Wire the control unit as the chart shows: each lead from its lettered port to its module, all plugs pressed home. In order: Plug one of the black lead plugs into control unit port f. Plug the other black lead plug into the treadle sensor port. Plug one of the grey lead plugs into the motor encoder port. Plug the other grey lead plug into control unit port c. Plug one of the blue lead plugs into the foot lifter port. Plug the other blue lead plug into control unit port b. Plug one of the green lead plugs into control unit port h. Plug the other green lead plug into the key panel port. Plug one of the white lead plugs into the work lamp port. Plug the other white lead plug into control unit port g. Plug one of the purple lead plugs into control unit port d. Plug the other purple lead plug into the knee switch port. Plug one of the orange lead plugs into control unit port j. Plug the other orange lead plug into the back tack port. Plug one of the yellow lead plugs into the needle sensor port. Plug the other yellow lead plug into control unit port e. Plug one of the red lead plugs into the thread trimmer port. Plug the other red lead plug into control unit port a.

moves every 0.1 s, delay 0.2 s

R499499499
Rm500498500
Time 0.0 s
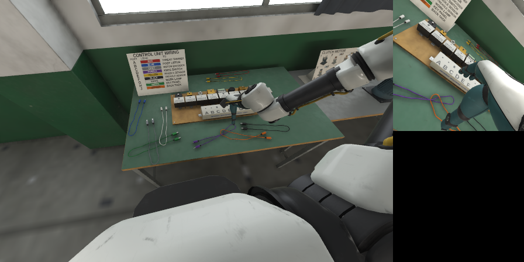C558 R538622354500600500479500598096t515488623i521606624m504606625r487607622l472604602e592516302 E488557

Ri498500500m500481499r500489501l500498501
Ri496500500m500456485r500458494l502476507
Ri495500500m502445462r502437467l506446496
Rm502459456r503449447l507439468
Ri498500500m502482469r502476457l505461455
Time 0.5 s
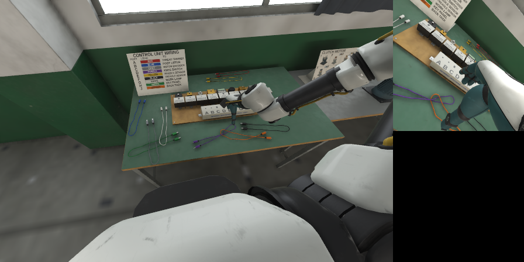C558 R538622354500600500479500598081t515488623i517606624m504561609r488563614l474577609e592516302 E488557

Rl501488464
Rm500499494r500500496l500500486
Rm500500495r500500498l501500497
Rr500500498l501500498 B500498502
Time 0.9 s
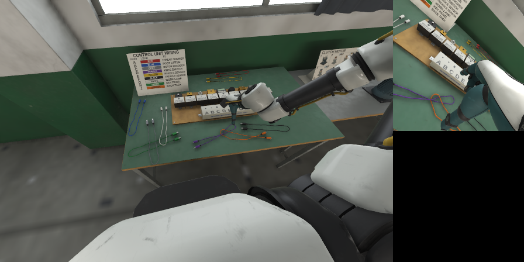C558 R538622354500600500479500598072t515488623i516605624m506543578r490539571l478538563e592516302 E488557

Rr500500498 B499494507
Rr500500498 B499488514
Rr500500498l500501499 B498482522
B498476529
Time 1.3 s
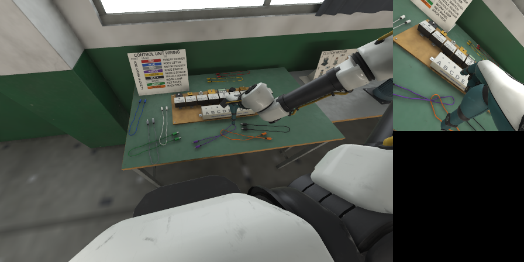C557 R539622354500600500479500598072t515488623i516605624m506544574r490539568l479538561e594516303 E488557

Rr500501499l500501499 B498471536
Rr500501499 B498465542
B498461547
R498498500 B497457552
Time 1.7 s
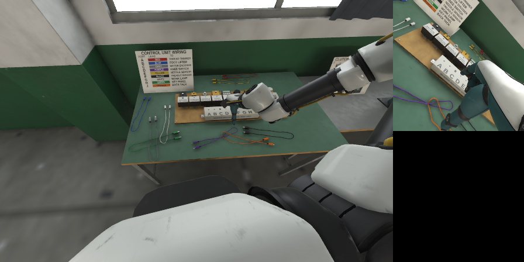C557 R539622354500600500479500598072t515488623i516605624m506544574r490540567l479539560e593516303 E488557

B497454556
B497451559
B498450561
B498449562
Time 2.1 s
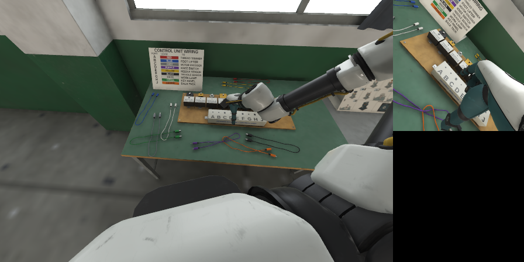C557 R538622354500600500479500598072t515488623i516605624m506544574r490540567l479539560e591516301 E488557

B498448564
B497450562
B497451560
B497452558
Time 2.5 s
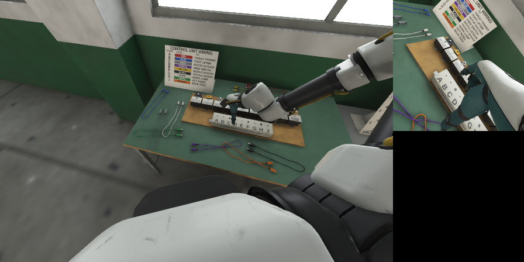C557 R538622354500600500479500598072t515488623i515605624m506544574r490540567l479539560e592516303 E488557

B498455555
B498459550
B498462546
B497467540
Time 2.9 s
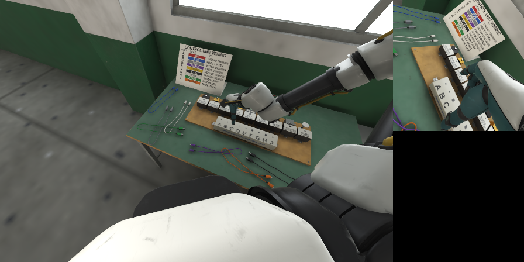C557 R538622354500600500479500598072t515488623i515605624m506544574r490540567l479539560e591516303 E488557

B498472533
B498478527
B499484520
B499490512
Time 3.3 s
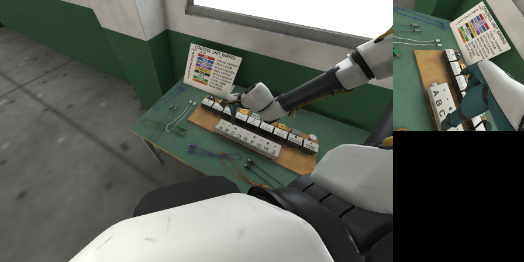C558 R537622354500600500479500598072t515488623i515605624m506544574r490540567l479539560e591515303 E488557

hold
hold
hold
hold
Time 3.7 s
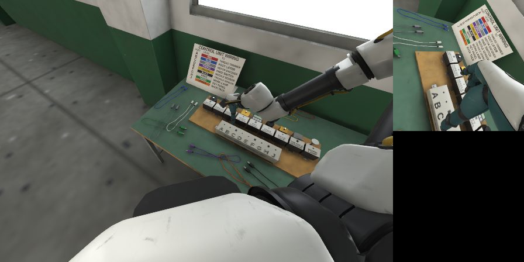C558 R538622354500600500479500598072t515488623i515605624m506544574r490540567l479539560e591515303 E488557

hold
hold
hold
R499498500500498500500
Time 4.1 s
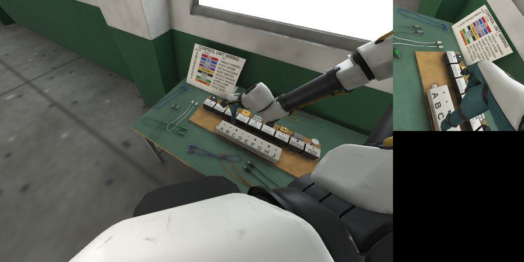C558 R538622354500600500479500598072t515488623i515605624m506544574r490540567l479539560e592516302 E488557

R499498501501496500500
R501498502502493500500
R504498503502490500500
R507498505503487499500
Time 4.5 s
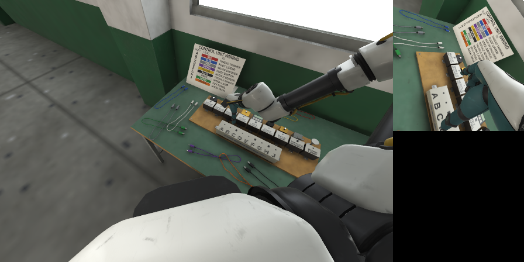C558 R539622355500600501472499596072t515488623i515605624m506544574r490540567l479539560e594517301 E488557

R508498505504485499500
R510499505505482499500
R513500504506480498500
R517502503507478497500
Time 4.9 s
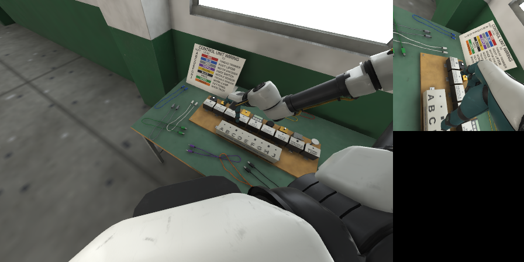C558 R542622357500600506455495589072t515488623i515605624m506544574r490540567l479539560e601522296 E488557

R521504501509476496500
R524507498510475495500
R527510495511474494500
R529513492512473493500
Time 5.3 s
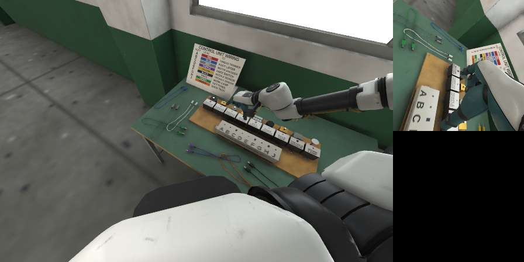C558 R550624358502598518428489569072t515488623i515605624m506544574r490540567l479539560e611532287 E488557

R530518488512472492500
R531523483512471491500
R530527478512471491500
R529531473512472492500
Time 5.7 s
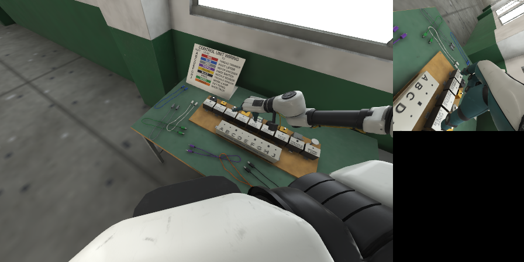C557 R562631355502594535407489534072t515488623i515605624m506544574r490540567l479539560e618546274 E488557

R527534468511472493500
R522536464510473494500
R518538461510473494500
R513539458509474496500
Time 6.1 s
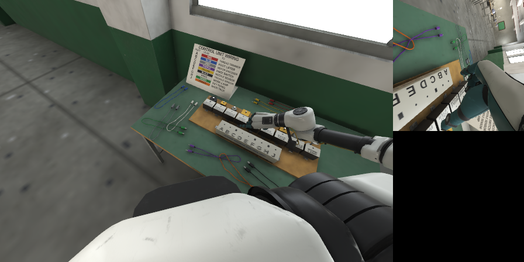C557 R573645343494587550400497495072t515488623i515605624m506544574r490540567l479539560e620563260 E488557

R508538456507475498500
R504536455506476500500
R499533455505478501500
R495530457504481502500
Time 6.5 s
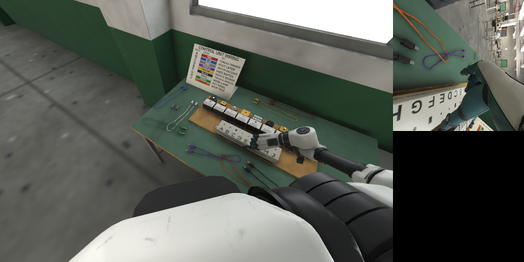C557 R576663324476580555410503457072t515488623i515605624m506544574r490540567l479539560e617578248 E488557

R493527460504482503500
R492522465503484504500
R491519469502487504500
R491514474502490504500
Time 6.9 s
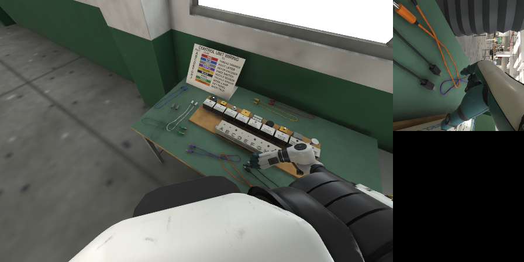C557 R574673310461575553421502438072t515488623i515605624m506544574r490540567l479539560e612589240 E488557

R492510480501492503500
R493506486501494502500
R495503493
R498501497500499500500
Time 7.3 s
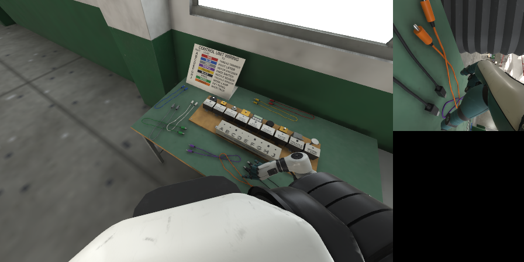C557 R570678300451572549429500429072t515488623i515605624m506544574r490540567l479539560e608593236 E488557

hold
hold
hold
hold
R499498501
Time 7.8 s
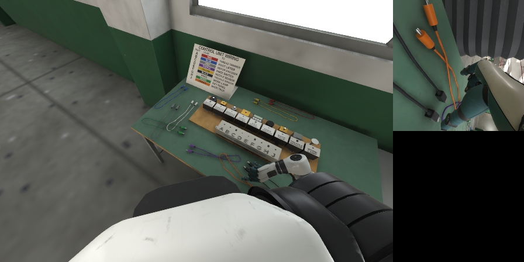C557 R570678300451572549430500429072t515488623i515605624m506544574r490540567l479539560e608594235 E488557

R498497502
hold
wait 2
R500500502t500505501i500496501
R500502503
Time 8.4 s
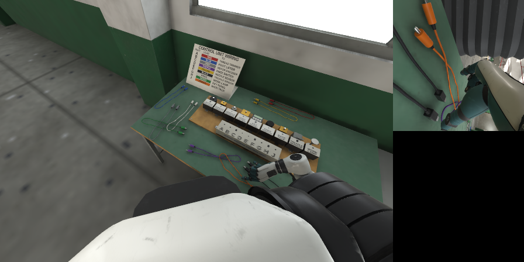C557 R570678300451572549430500429072t515488623i515605624m506544574r490540567l479539560e608594236 E488557

R500503504t500506501i500495501
R501503504t500507501i500492501
R501503504t500506500
R501502504t500505500i500495500
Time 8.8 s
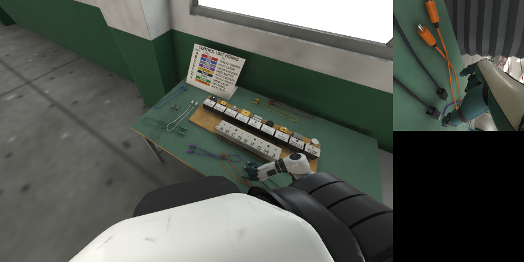C557 R570679301451572549430500429061t515495624i516598625m506544574r490540567l479539560e607596237 E488557

R500501503t500504500i500496500
R500501502t500505500i500496500
R499502501t500505500i500495500
R499504501t500504500
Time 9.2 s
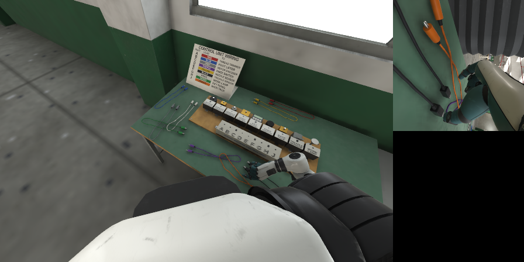C557 R571680302451572549430500429051t515501625i516592626m506544574r490540567l479539560e606597237 E488557

R499504500t500504500i500496500
R499503500t500504500i500496500
Rt500504500i499496500
R499500501t501504500i499496500
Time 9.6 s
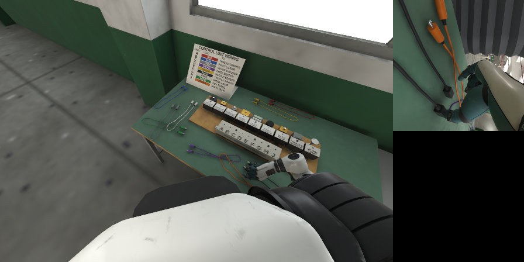C557 R571682302451572549430500429044t514506624i516586626m506544574r490540567l479539560e604599238 E488557

Rt502504500i500496500
Rt502504500i500496500
Rt502500500i500495500
Ri500495500
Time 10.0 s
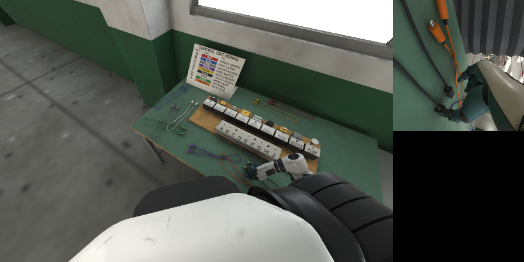C557 R571683303451572549430501429039t513508624i515581626m506544574r490540567l479539560e604599238 E488557

Ri500495500
Ri500494500
R499500500i500494500
Ri500494500
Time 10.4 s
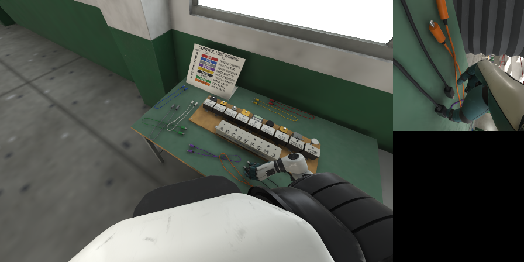C557 R571683302451572549430500429036t513508624i515574626m506544574r490540567l479539560e604599238 E488557

R498500500i500494500
R497499500i500494500
R496499498i500494500
R496500497i500494500
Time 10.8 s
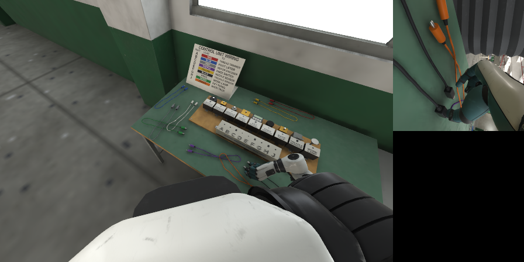C557 R571683302451572549430501429034t512507624i515568626m506543574r490540567l479539560e604599238 E488557

R495500497i500494500
R495499497i500493500
R495499497i501493500
R496500497i501493500
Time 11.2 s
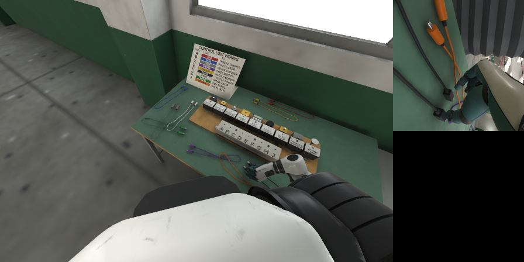C557 R570683301451572549430501429032t512505624i515561626m506544574r490540567l479539560e604599236 E488557

R497500498i501493500
Rt503505501i500496499
R498500500t504511500i501493497m500500499r500501498l500500498
Rt504513500i502491497m500500497r500500497l501500497
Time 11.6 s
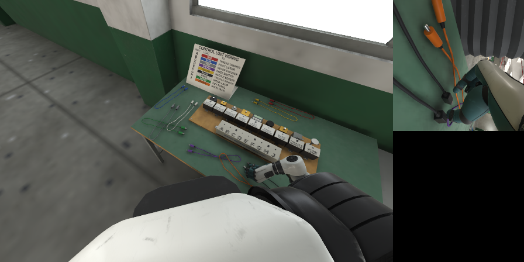C557 R569683300451572549430501429023t512509624i517552625m506544574r490540567l479539560e604599236 E488557

Rt502511499i501492497r500500497
Rt501508499i501494498m500500497r500500497l501500497
Rt500509500i498509503m500500503r500500502l500500502
R499496500t500506501i497527502r500500502l500500502
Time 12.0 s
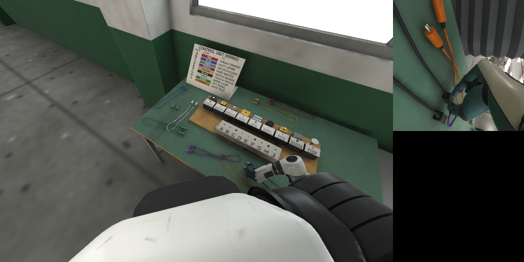C557 R569683300451572549430500429009t515520624i518544623m506544571r490540563l479539557e604599235 E488557

R499492500499500501500t500505501i497529501
R499489501t500501500i498519499r500500501l500500501
R499488501t500499500i500504500
R500490501i500497501
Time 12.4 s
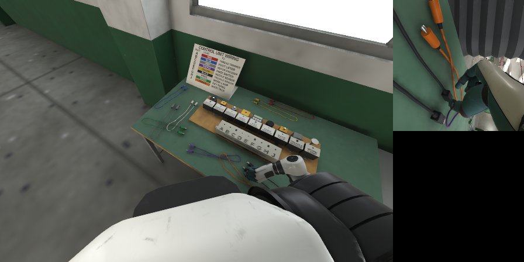C557 R569681300450572548430499429016t515526625i515572625m506544574r490540565l479539559e605598236 E488557

R501493501
R502495502
R501496501
R501497501
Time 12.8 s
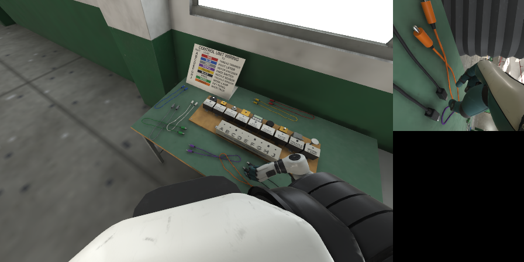C557 R569678300450572548430499429016t515525624i515570626m506544574r490540566l479539559e607595236 E488557

hold
hold
hold
R500503501t500501500i500498500
R501508502t500506499i500494499m500500499r500500499
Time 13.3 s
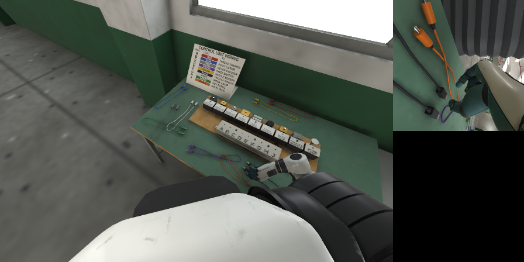C557 R570678300450572548430499429016t515525625i515569626m506544574r490540566l479539559e608594236 E488557

R502512502t500504500i500495500m501500500r500501500
R501512502t500504499i500496499m500500499
R500511501t500499500i500501500m500500501r500500501
R499510501t500499500i499500500
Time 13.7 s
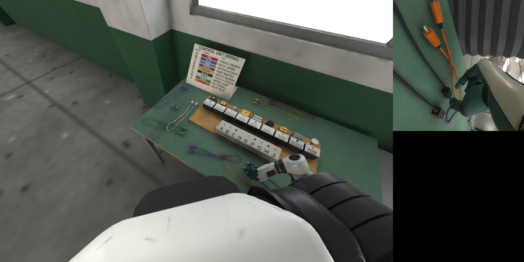C557 R571682301450572549430499429010t515529624i515564625m507543574r490541566l479539559e604599237 E488557

R499507501i500500501
R499505500
hold
hold
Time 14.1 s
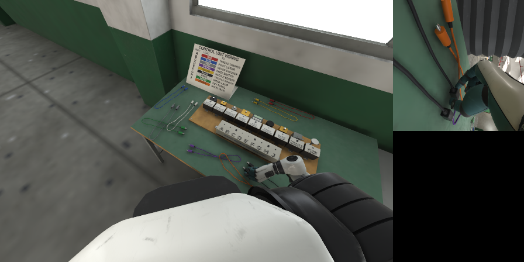C557 R571686301450572548430499429010t515529624i515565626m506543575r490540566l479539559e602602237 E488557

Ri500500499
Rt501501500
hold
Rt501504500i500496500
R499500501i500497500
R499501501t501505500i500496500
Rt501504500i501495500
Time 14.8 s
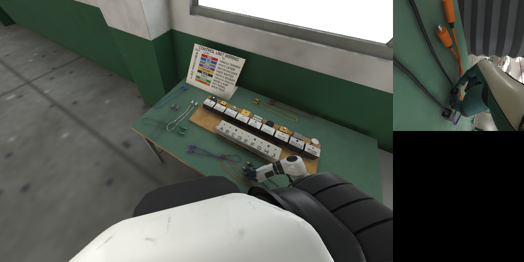C557 R571686301450572549430499429009t514530624i515563625m506544575r490540566l479539559e602602238 E488557

Rt501504500
Rt501504500i501494500
R499501501t501504500i501493500
Rt501504499i501494498m500500499r500500499
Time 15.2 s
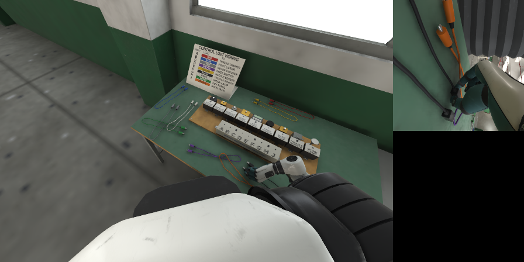C557 R571686301449572548430499429004t514534624i515561626m506543575r490540566l479539559e602602238 E488557

Rt501512496i502487495m500500497r500500497l500500498
Rt503519492i504480491
Rt502520492i504477490m500500497r500500497l501500497
Rm500500497r500500497
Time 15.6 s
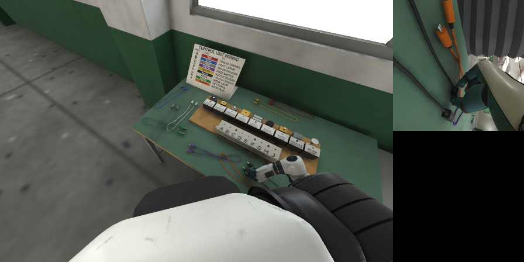C557 R571686301449572548430498429001t515536624i515560626m506544572r490540564l478539558e602602238 E488557

Rm500500497r500500497l501501498
R502504500500500498500t503518493i501477490m500500497r500500497l501501498
Rt505518493m500500497r500500497l500500498
Rm500500497l500500498
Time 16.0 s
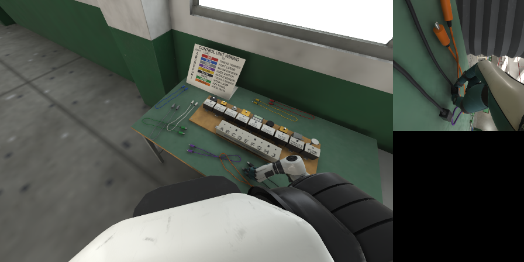C557 R571685301449571548430498429000t513537623i520560626m506544569r490540561l479540555e602602238 E488557

Rt506519493m500500497r500501497l500500498
R499501501
Rm500500497l500501498
hold
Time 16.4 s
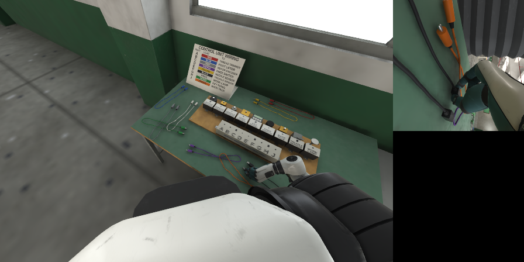C557 R571686301449571548430499429000t515537624i516559626m507544566r491540558l479540553e602602238 E488557

R500500501m500501498r499501499
R499498501
R499496501
R499495501t503519493i504478491r500502499l500501500
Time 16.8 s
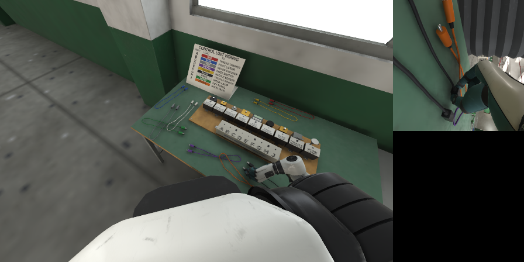C557 R571686301450572548430499429001t515536624i516559626m507545563r490541557l478541551e602602238 E488557

R498491502500502501500t502513496i502484495
R497486504501504503500t501508498i500489497
R493480508501507506500i499489496
R489476510501510509500t502510497
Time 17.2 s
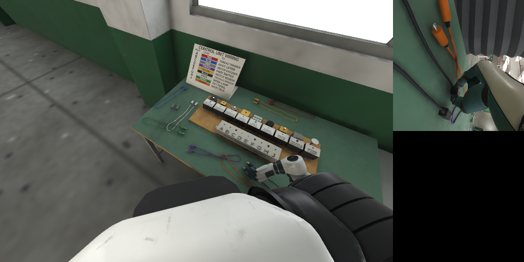C557 R570683301450571550428498430002t515535624i516559626m507545563r490543556l478542551e604600237 E488557

R485476512500513512500
R485476513500515513500t502512496i502489496
R486478514499515514500t502515495i502487495
R488480514499515514500t502517494i503484494
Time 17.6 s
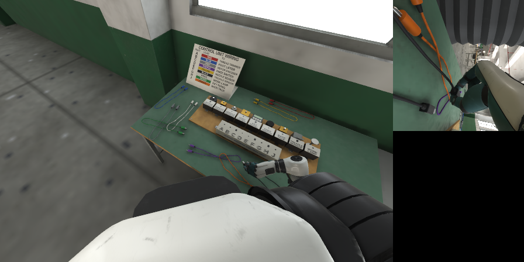C557 R566674306449563559419487443002t516534624i516558626m507545563r490543556l478542551e605597233 E488557

R490481514499515515500t502518493i503482493
R492482513499515515500t502520492i503480492
R495483513499514514500t503521492i504479491
R497484513499515514500
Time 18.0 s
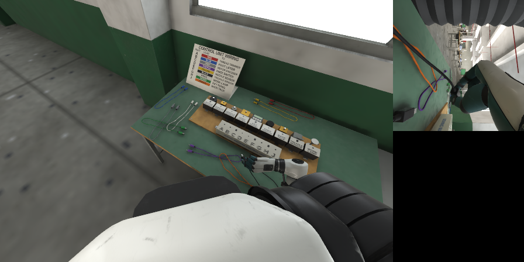C557 R562666312450554568413469461001t516535624i516558625m507545563r490543556l478542551e603599230 E488557

R499485513499515514500t502517494i503483493
R500485512498515515500t502510497i496488496
R502486512498514515500t504509497i495489496
R503487511498514515500t505510497i499489496
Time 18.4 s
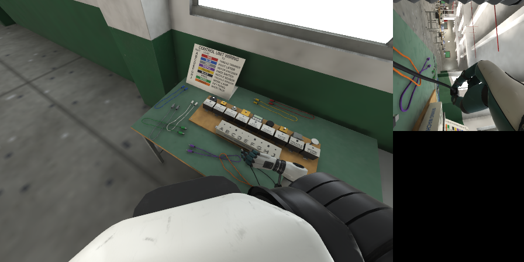C557 R562660318455546576415451480001t513536624i518559626m507545563r490543556l478542551e601600226 E488557

R504488511499514514500t504511497
R506489511499514514500t502510497i502490497
R508490510499514515500
R509491509498515515500t500511497
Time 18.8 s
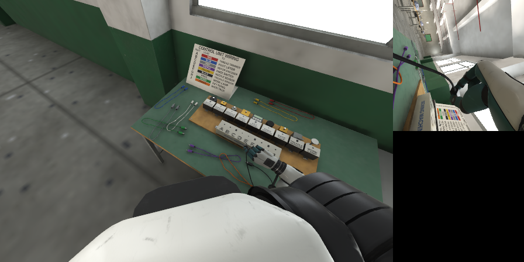C557 R565654323463539584427432499002t517535624i516559626m507545563r490543556l478542551e597603223 E488557

R510492508498515515500
R510493507499514515500t500513496i501487496
R511494506499514515500t500510497i501489497
R512495506499514515500t501511496i502488496
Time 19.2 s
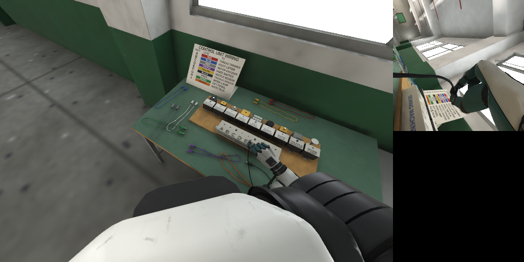C557 R569652325471534589442420512002t516535624i516559626m507545563r490543556l478542551e594605220 E488557

R513496505499514515500t501510497i502489496
R513497505499514515500t501511497i502488496
R513497504499514515500t501511497i501490497
R513497504499514515500
